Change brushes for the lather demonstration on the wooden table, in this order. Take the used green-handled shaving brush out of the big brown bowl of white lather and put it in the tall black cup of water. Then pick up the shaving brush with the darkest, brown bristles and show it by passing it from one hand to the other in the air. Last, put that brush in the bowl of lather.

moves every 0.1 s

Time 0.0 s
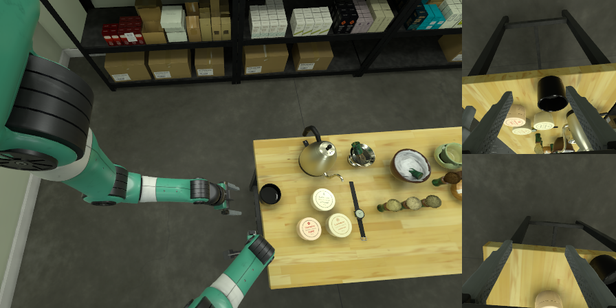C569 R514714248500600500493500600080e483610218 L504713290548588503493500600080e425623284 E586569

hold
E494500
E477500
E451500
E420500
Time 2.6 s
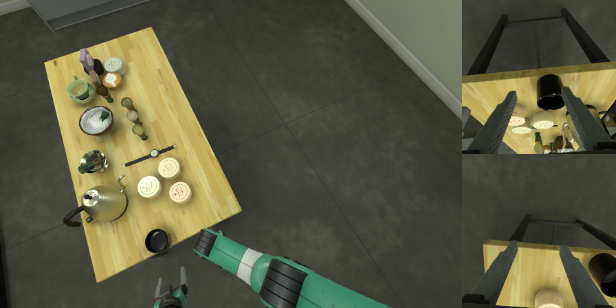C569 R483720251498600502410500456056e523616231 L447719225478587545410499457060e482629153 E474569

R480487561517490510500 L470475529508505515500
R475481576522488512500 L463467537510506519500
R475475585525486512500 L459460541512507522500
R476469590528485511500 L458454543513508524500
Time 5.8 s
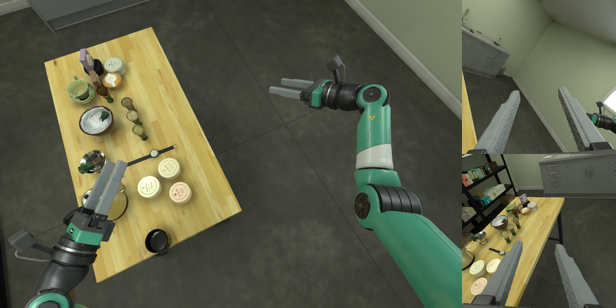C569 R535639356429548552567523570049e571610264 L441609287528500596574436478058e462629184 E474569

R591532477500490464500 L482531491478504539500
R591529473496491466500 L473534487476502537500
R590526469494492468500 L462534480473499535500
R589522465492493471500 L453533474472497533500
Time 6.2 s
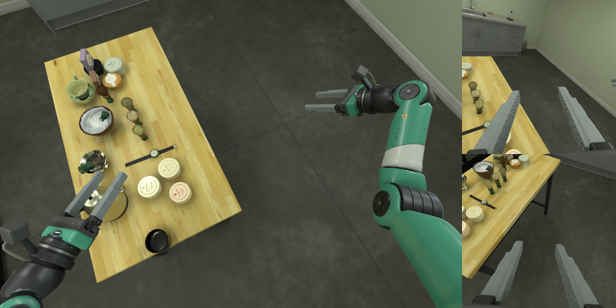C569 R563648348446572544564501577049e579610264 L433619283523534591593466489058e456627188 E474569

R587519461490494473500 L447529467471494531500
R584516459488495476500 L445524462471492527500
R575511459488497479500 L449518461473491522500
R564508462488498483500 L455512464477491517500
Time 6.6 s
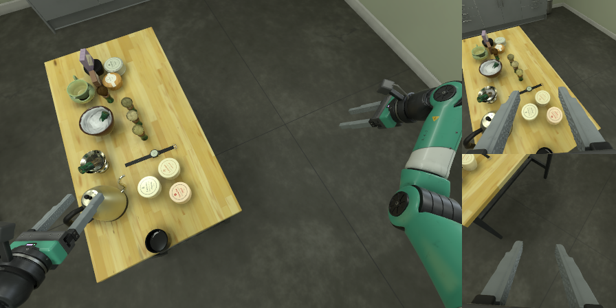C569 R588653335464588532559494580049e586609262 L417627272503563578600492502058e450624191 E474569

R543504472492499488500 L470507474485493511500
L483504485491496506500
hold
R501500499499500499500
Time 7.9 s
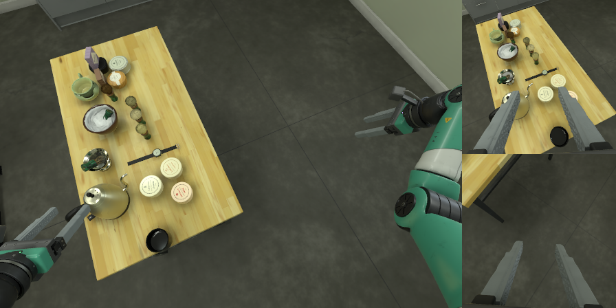C569 R597654330472592527558494581049e589609262 L411628267495571570600500507058e448622193 E474569

B516482538
B519479545
B521477552
B524474558
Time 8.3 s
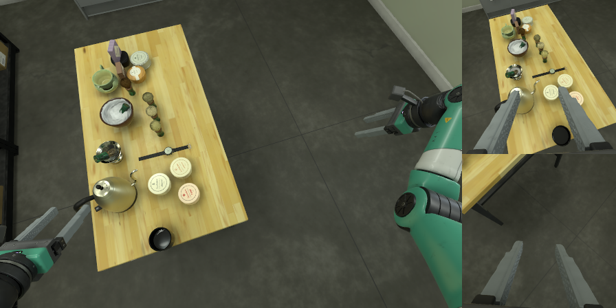C570 R600655329471592527558494581049e593610263 L415629265494571570600500508058e453624191 E474569

B526471565
B529469570
B531467575
B534465579
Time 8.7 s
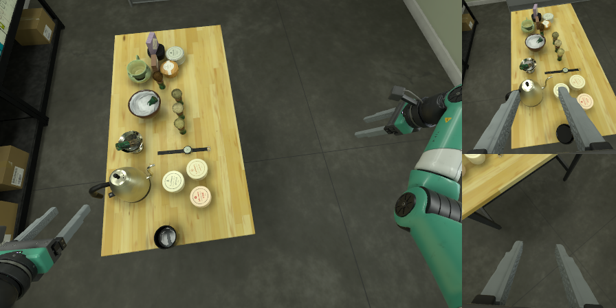C569 R600652338470592525555495583049e595607269 L417627268491571570599500512058e457621195 E474569

B535463583
B537462586
B537462589
B538461590
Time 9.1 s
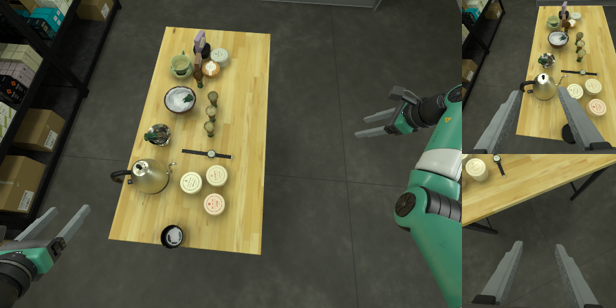C569 R599651330471592527558495581049e590605266 L413625267494571571600500508058e451619193 E474569

B539460591
B540460592
B539460592
B538461591
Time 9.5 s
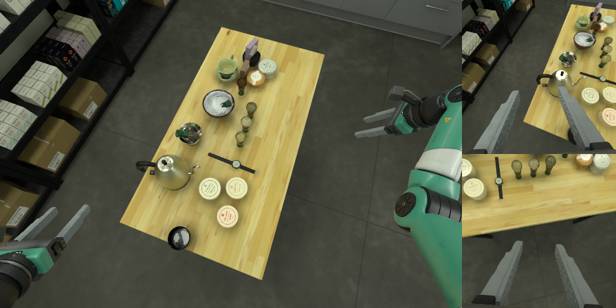C569 R598652329471592527558495581049e589607265 L413626266494571571600500508058e451621192 E474569

B537461589
B537462586
B536464583
B534465580
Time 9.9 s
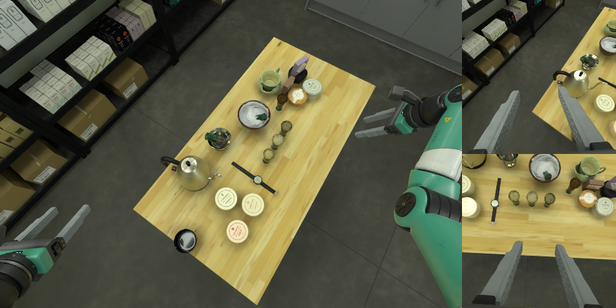C569 R594651338471592526556495583049e588606269 L411625269492571570599500511058e450620196 E474569

B531467576
B529469570
B527471564
B524474559
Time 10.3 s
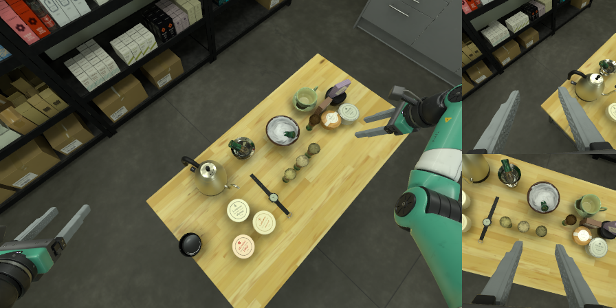C569 R594649334471592526556495582049e588604265 L410623267493571570599500510058e448618193 E474569

B521476553
B519479546
B516482538
B512486531
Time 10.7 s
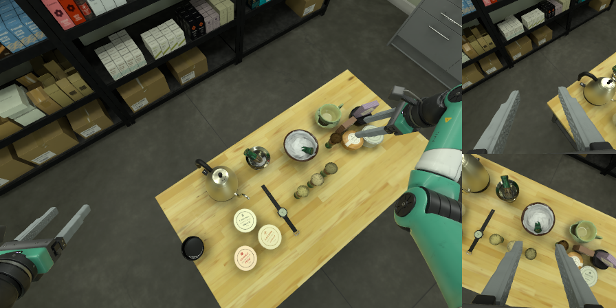C569 R593649330471592526557494582049e587604261 L409623264493571570600500510058e448617190 E474569

B509490523
B506493516
hold
hold
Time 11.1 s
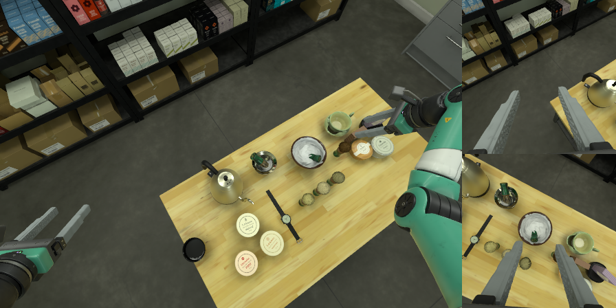C569 R598652330471592527558494581049e591607261 L413627266494571570600500508058e450621191 E474569

hold
hold
hold
R500501500 L500501500
R500503500e500503500 L500503500e500503500
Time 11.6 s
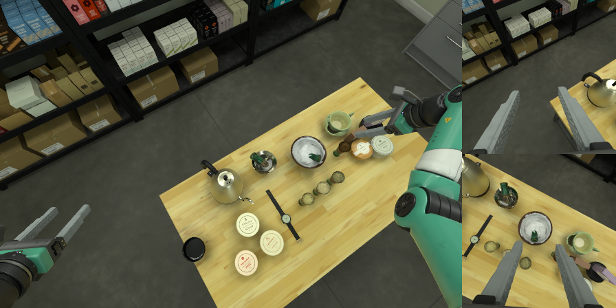C569 R598652329471592527558494581049e591607261 L413627266494571570600500508058e450621191 E474569

R500508500e500508500 L500508500e500508500
R500514500e500514500 L500514500e500514500
R500520500e500520500 L500520500e500520500
R500526500e500525500 L500526500e500525500
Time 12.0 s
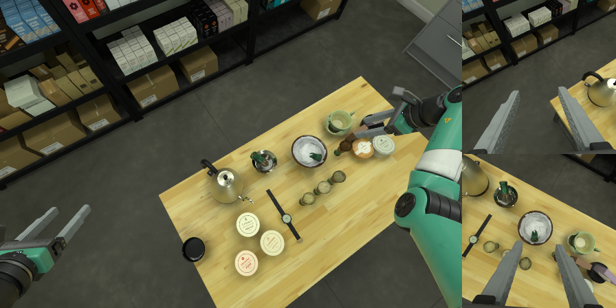C568 R597652330471592527558494581049e589608261 L411627266494571570600500508058e449622192 E474569

R500531500e500529500 L500531500e501529499
R500535500e500531499 L500535500e502531498
R500535500e500531499 L500534500e502531498
R500532500e500530499 L500532500e501530499
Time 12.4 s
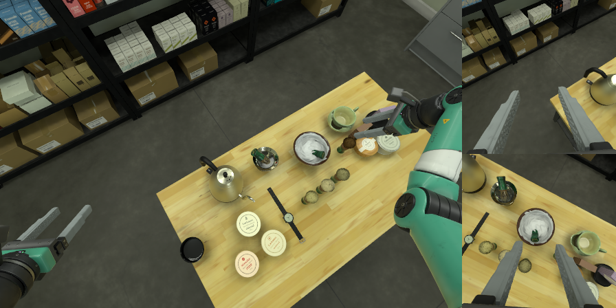C568 R600655331471592527558494581049e592608262 L414629267494571570600500508058e452622193 E474569

R500530500e500530500 L500530500e501530499
R500529500e500530500 L500530500e500530500
R500530500e500530500 L500530500e500530500
R500529500e500530500 L500529500e500530500
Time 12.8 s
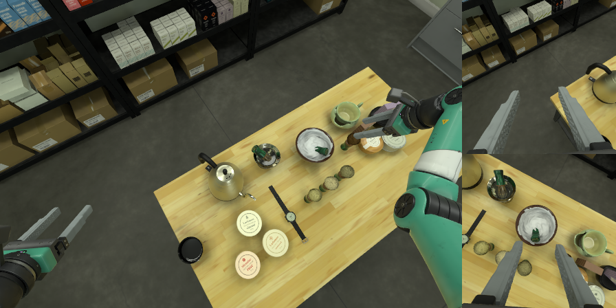C568 R598653330471592527558494581049e590608261 L412627268494571570600500508058e450622193 E474569

R500530500e500530500 L500530500e500530500
R500529500e500530500 L500529500e499530500
R500530500e500530500 L500530500e500530500
R500529500e500530500 L500529500e500529500
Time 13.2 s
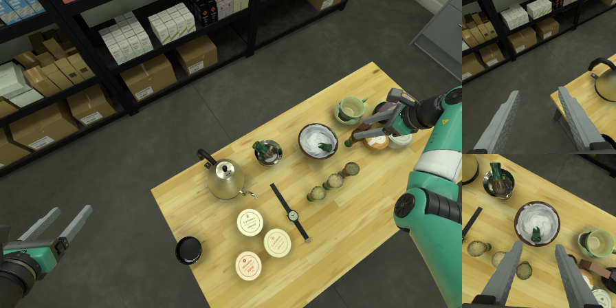C568 R598653333471592527557494582049e591607264 L413628268494571570600500509058e451621193 E474569

R500528500e500529500 L500528500e499529500
R500529500e500529500 L500529500e500529500
R500528500e500529500 L500528500e499529500
R500529500e500529500 L500529500e500529500
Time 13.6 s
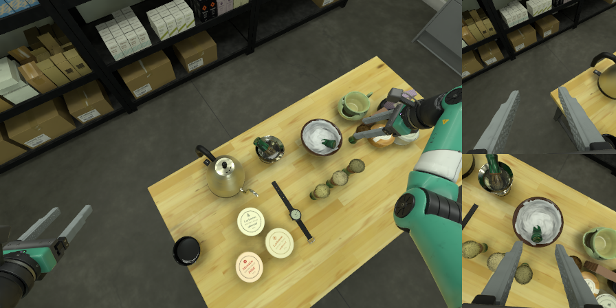C569 R598656333471592527558494581049e590609263 L413630270494571570600500508058e450623195 E474569

R500529500e500529500 L500529500e500529500
R500529500e500529500 L500529500e500529500
R500529500e500529500 L500529500e500529500
R500529500e500529500 L500529500e500529500
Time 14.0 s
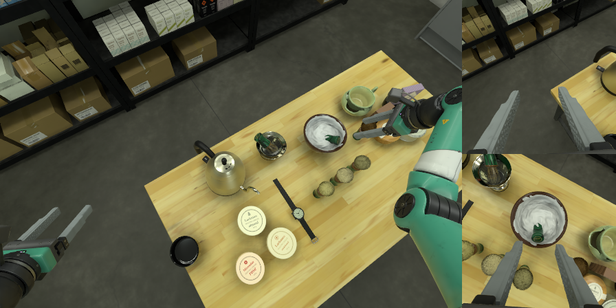C569 R598654331471592527558494581049e591607262 L413628267494571570600500508058e451621193 E474569

R500529500e500529500 L500529500e500529500
R500529500e500529500 L500529500e500529500
R500529500e500529500 L500529500e500529500
R500528500e500529500 L500528500e499529500
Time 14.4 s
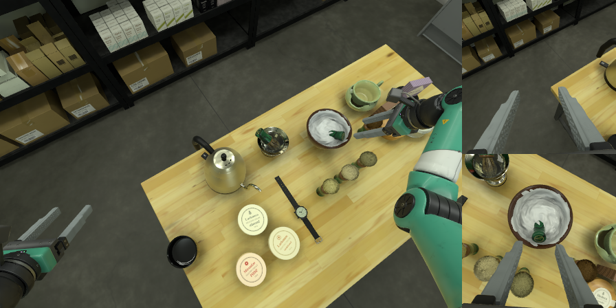C569 R600655330471592527558494581049e593608261 L415629267494571570600500508058e453622192 E474569

R500526500e500529501 L500526500e498528501
R500522500e501528501 L500522500e497527503
R500517500e501522501 L500517500e497521502
R500511500 Le498514502
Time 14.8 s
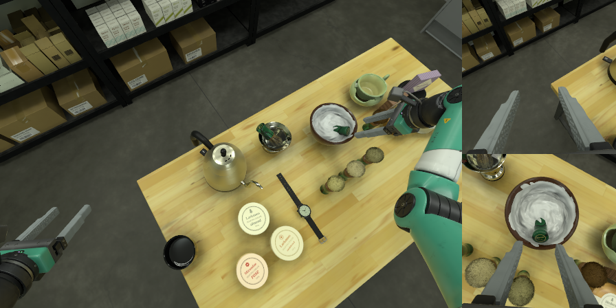C569 R601654335471592527558494581049e594609267 L416628272494571570600500508058e454622198 E474569

L500505500
hold
R500501500
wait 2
R495508507498501501500
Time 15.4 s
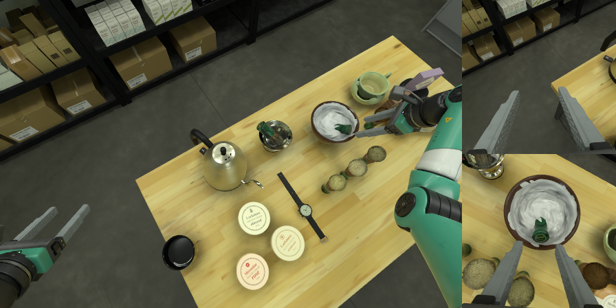C569 R603651327471592527558494581049e596607259 L418626265494571570600500508058e455620191 E474569

R490516513496502502500
R485527518495502503500
R483534517496502502500
R484537514
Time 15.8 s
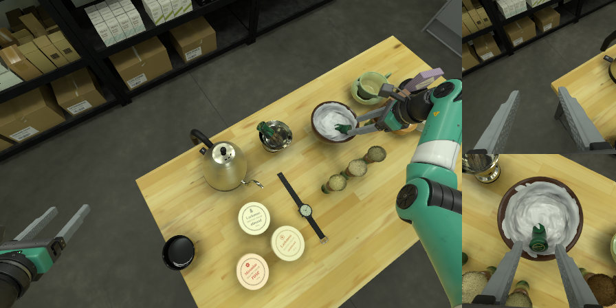C569 R600658332470592523560500580049e595603263 L418626265494571570600500508058e455620191 E474569

R486536511
R489531508
R492524506
R495516503
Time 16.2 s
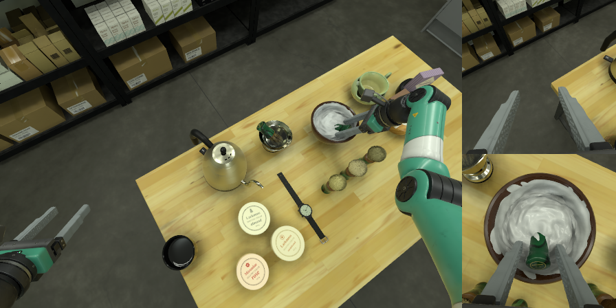C569 R596668335469592523560500580049e594600266 L418626265494571570600500508058e455620191 E474569

hold
hold
R500501500500500500468
hold
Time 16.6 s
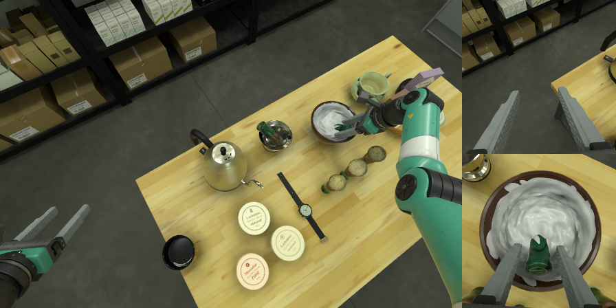C569 R595670335470592523560500580049e594600266 L418626265494571570600500508058e455620191 E474569

hold
hold
hold
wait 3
R500486501
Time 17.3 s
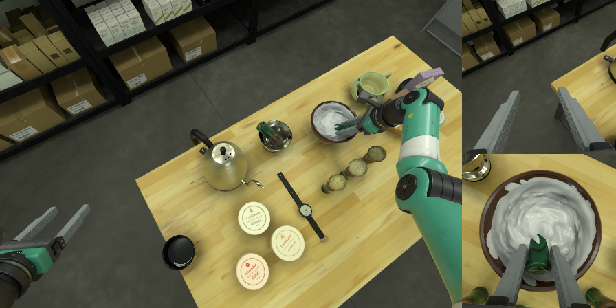C569 R595670335470592523560500580033e594600266 L418626265494571570600500508058e455620191 E474569

R500471501
R499452500501502501500
R496441495501505503500
R489440484501513507500
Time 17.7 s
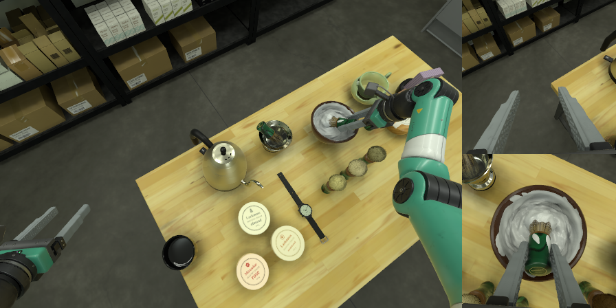C569 R595659335470592524562500579033e593602265 L418626265494571570600500508058e455620191 E474569

R481445471502521511500
R469454459502528516500
R459461452502531520500
R450465451501532524500
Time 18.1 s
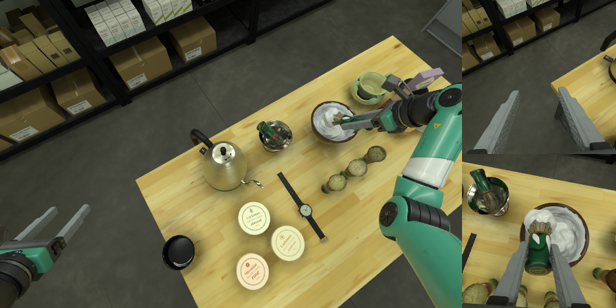C569 R588643326466587535579507561033e590613254 L418626265494571570600500508058e455620191 E474569

R444468453500531527500
R439471455497528528500
R436474456494524529500
R433478457490520529500
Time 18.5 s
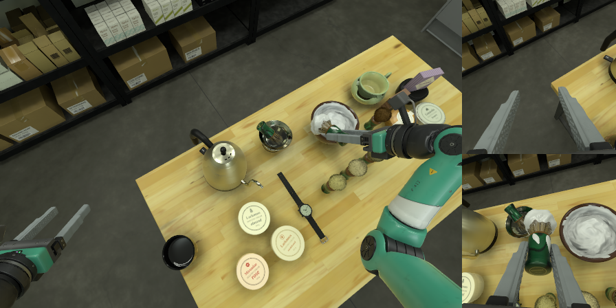C569 R571634312456577547589530534033e583623239 L418626265494571570600500508058e455620191 E474569

R432481456486517529500
R432484454483514528500
R433486452480512527500
R433490451477510525500
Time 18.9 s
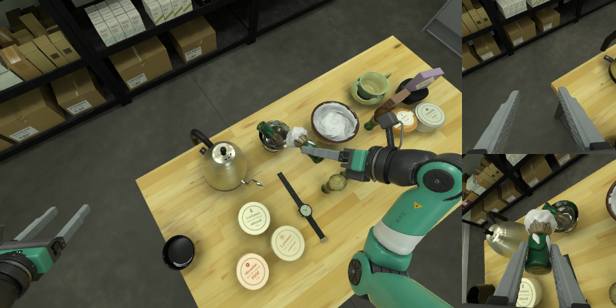C569 R550628298443569545580558512033e576627230 L418626265494571570600500508058e455620191 E474569

R433493450474509523500
R433497449471508519500
R434501448468507516500
R436504446466506513500
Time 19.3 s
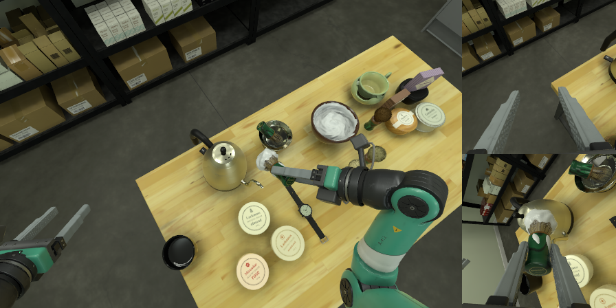C569 R530627283432566532566574487033e572628223 L418626265494571570600500508058e455620191 E474569

R438506444464505511500
R440507442463505507500
R441507442462506504500
R440509443461506500500
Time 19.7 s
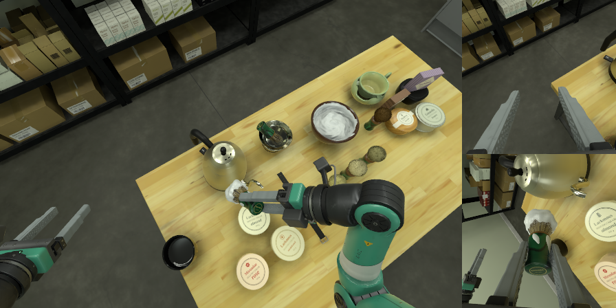C569 R514628268428568513558571460033e569629220 L418626265494571570600500508058e455620191 E474569

R439509445461507496500
R438511448462507492500
R437512450464508489500
R436516459466508486500
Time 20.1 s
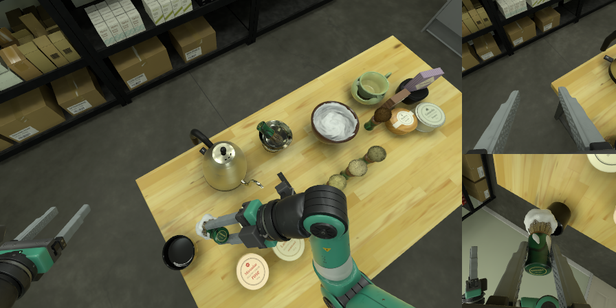C569 R493632250432572488557542429033e562628224 L418626265494571570600500508058e455620191 E474569

R436520468469509484500
R441521478473508483500
R450519484478507484500
R466513489486505489500
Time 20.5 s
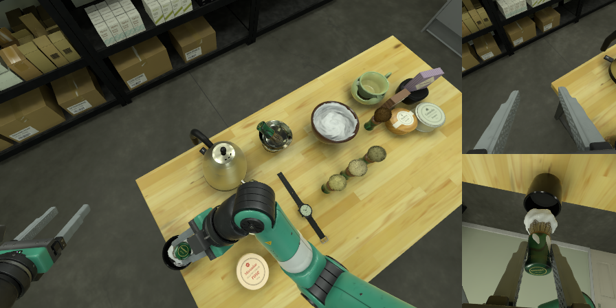C569 R475638242443576470555509417033e549623229 L418626265494571570600500508058e455620191 E474569

R481507494492503494500
hold
hold
hold
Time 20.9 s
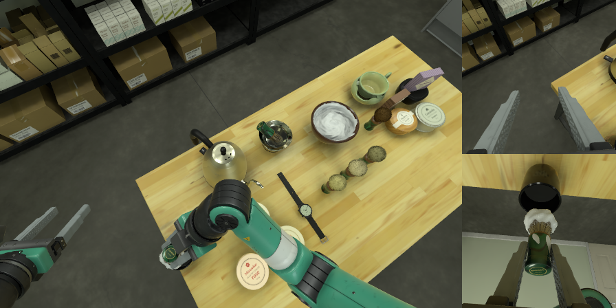C569 R470640240446577467553500415033e545622231 L418626265494571570600500508058e455620191 E474569

hold
R498513502502497501500
R496526503505495502500
R496541503505494502500
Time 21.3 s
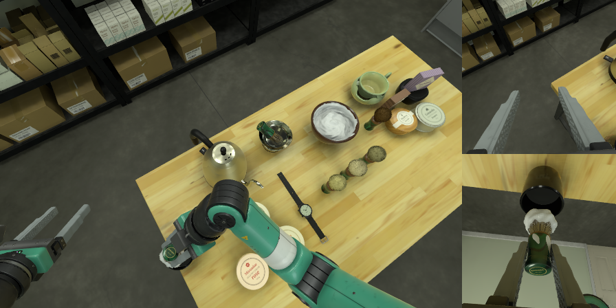C569 R469644241446577467555503417033e545622230 L418626265494571570600500508058e455620191 E474569

R497548502
R499549501
R500546500
R501539500
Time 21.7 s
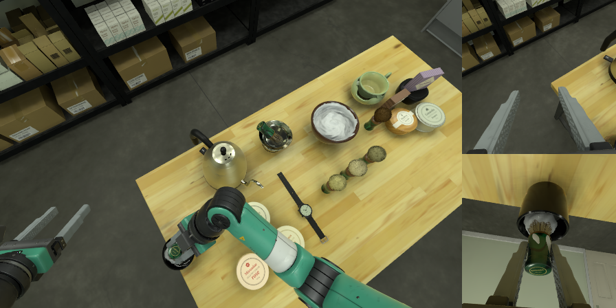C569 R469657241446577467557505418033e548624228 L418626265494571570600500508058e455620191 E474569

R501531500
R501519500
R500510500500501500510
hold
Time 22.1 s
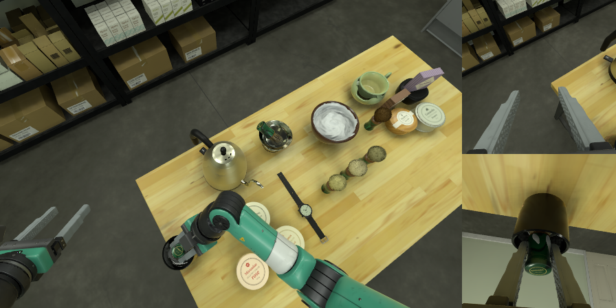C569 R469665241446577467557505418033e550624227 L418626265494571570600500508058e455620191 E474569

R500501500500500500500
hold
hold
hold
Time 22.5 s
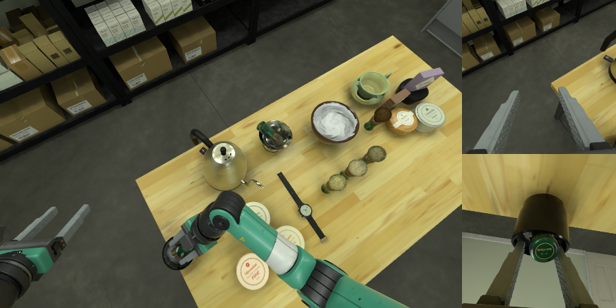C569 R469665241446577467557505418043e550625227 L418626265494571570600500508058e455620191 E474569

hold
hold
hold
hold
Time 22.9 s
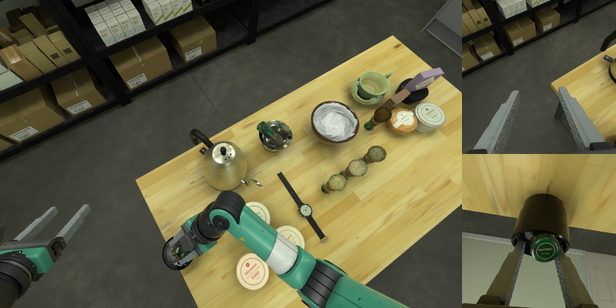C569 R469665241446577467557505418043e550624227 L418626265494571570600500508058e455620191 E474569

hold
hold
hold
hold
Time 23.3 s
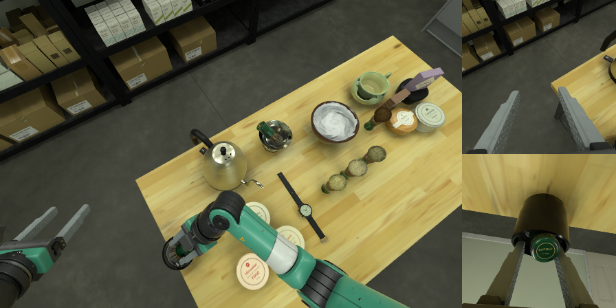C569 R469665241446577467557505418043e550624227 L418626265494571570600500508058e455620191 E474569

hold
hold
R507489505
R515477511
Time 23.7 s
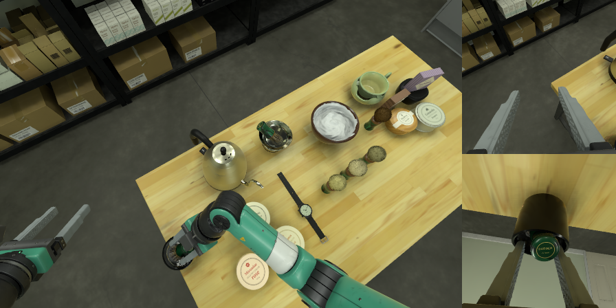C569 R470664242446577467557505418043e550624227 L418626265494571570600500508058e455620191 E474569

R524460519502501502500
R530450526504501504503
R534444532509502507500
R537443537513503510500
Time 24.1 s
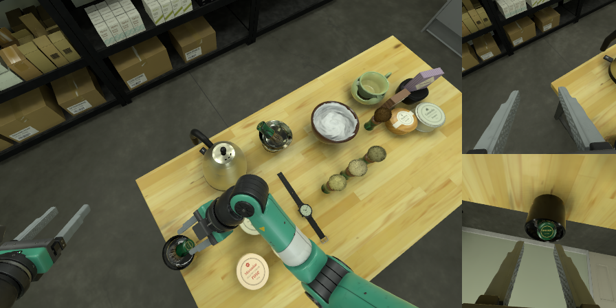C569 R477651248443577470556510418045e553625229 L418626265495571570600500508058e455620191 E474569

R541446542518503511500
R545451544521503512500
R551459548524503511500
R555466550527504509500
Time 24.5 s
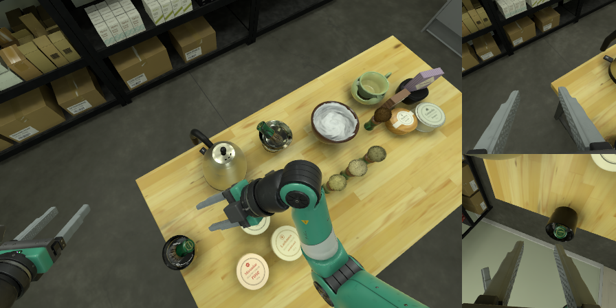C569 R492634263432573490550536421046e558626230 L418626265495571570600500507058e455620191 E474569

R560474550528504507500
R563480550530504504500
R567488548529503500500
R570495546529503496500
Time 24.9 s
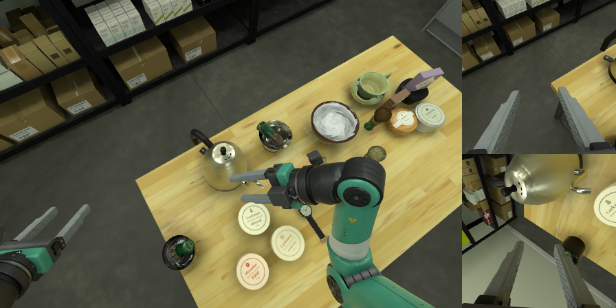C569 R511628278429569515545560434046e566627229 L418626265495571570600500507058e455620191 E474569

R572505542526502491500
R574512538524501488500
R576518533522500485500
R577521530520499484500
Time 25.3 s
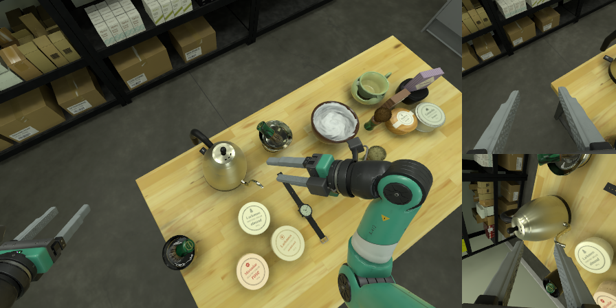C569 R534631289437570533552570450046e572628226 L418626265495571570600500507058e455620191 E474569

R578522529519499482500
R578522530518499481500
R577522531518498480500
R577521532517498479500
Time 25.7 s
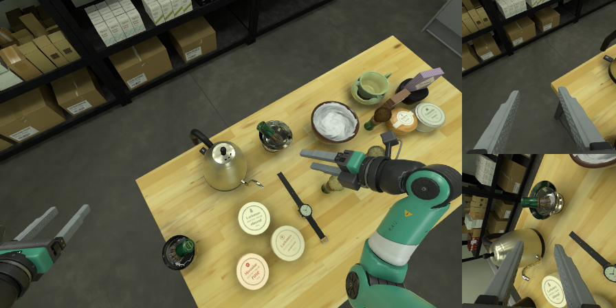C569 R557637298450573546565567465046e576628225 L418626265495571570600500507058e455620191 E474569

R577520533517498478500
R578520533516498477500
R578519534515499476500
R578518535513499476500
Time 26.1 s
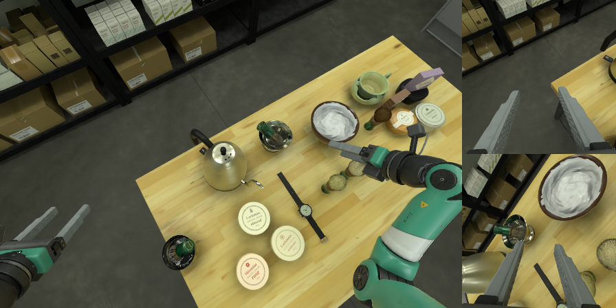C569 R577642307463574556578557475046e579627226 L418626265495571570600500508058e455620191 E474569

R578517536512499475500
R578516537511499474500
R578517537510499472500
R577519536509499472500
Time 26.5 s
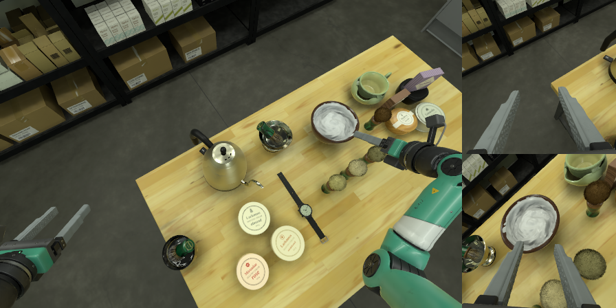C569 R603648319484574565592535483046e584625231 L418626265495571570600500508058e455620191 E474569

R574524534507499472500
R570529532505499473500
R561531527503500476500
R551528522501500479500
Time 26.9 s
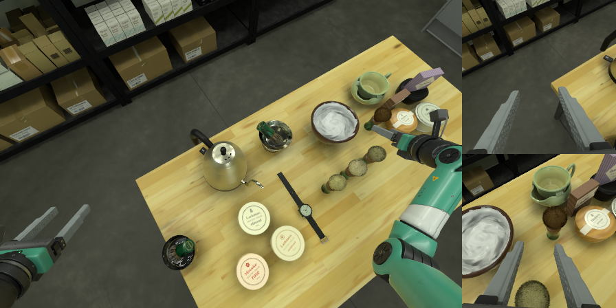C569 R622655328500573569598513486046e589623236 L418626265495571570600500508058e455620191 E474569

R534520514500500485500
R520511507
hold
hold
